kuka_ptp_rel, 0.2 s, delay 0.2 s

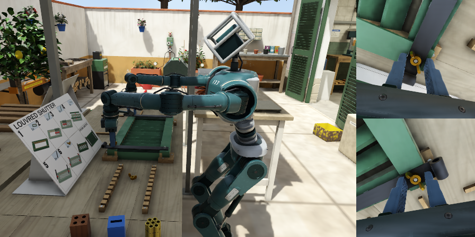R joints 81 26 -72 63 77 -98 138, 591 -196 73, 0 0 -100, 97 -23 0, 30. L joints 97 32 -103 64 -80 84 -138, 587 243 73, 0 0 -100, -20 98 0, 30. Torso joints 353. Base. Camera 273 1274 569, 2 -94 -34, -100 -3 3

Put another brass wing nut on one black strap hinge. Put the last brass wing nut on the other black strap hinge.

R: PTP_REL {A1 2.22, A2 -2.13, A3 0.50, A4 -8.25, A5 -0.89, A6 -0.49, A7 0.43}
L: PTP_REL {A1 1.76, A2 2.65, A3 0.06, A4 2.86, A5 0.36, A6 1.21, A7 8.87}
